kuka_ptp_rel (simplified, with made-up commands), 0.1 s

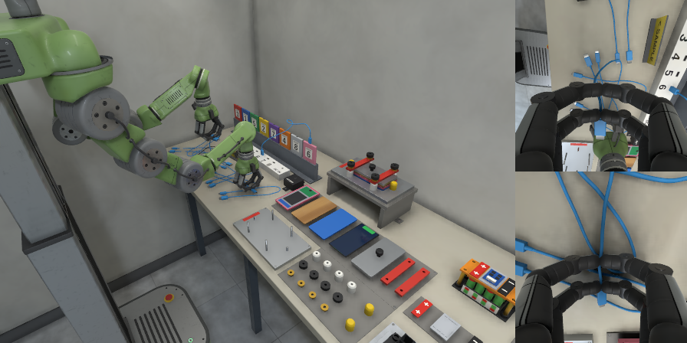R joints -20 27 4 67 138 122 159, 554 -22 807, 0 0 -100, 100 0 0, 0, tips 18 -8 130, 18 6 131, -18 7 131, -18 -8 131. L joints -5 -18 84 52 117 151 -51, 500 162 983, 6 0 -100, 99 11 5, 0, tips 18 6 131, 18 -4 131, -18 -8 131, -18 7 131. Torso joints 738. Base. Camera 28 -934 1557, 45 71 -54, 83 -56 -5

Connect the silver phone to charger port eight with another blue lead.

R: PTP_REL {A1 0.01, A2 -0.25, A3 0.46, A4 0.41, A5 -0.59, A6 0.98, A7 -0.60}
R: SET_ring({ring_x 0.0, ring_y -1.0, ring_z 0.5})
